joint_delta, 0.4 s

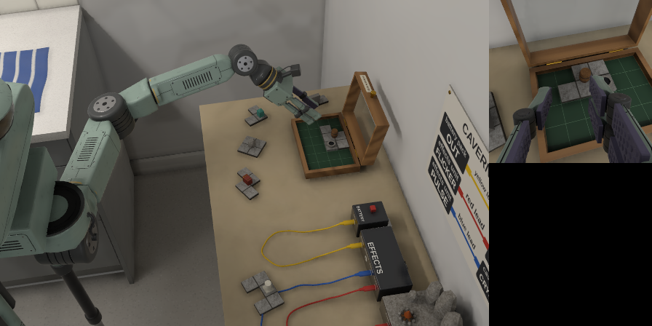R joints -84 89 81 73 73 56 28, 816 423 900, 72 -15 -68, -21 -98 0, 40. Torso joints 600. Camera 590 -692 1976, 2 66 -75, 99 -9 -6

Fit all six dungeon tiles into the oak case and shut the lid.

R395564560629594447252500
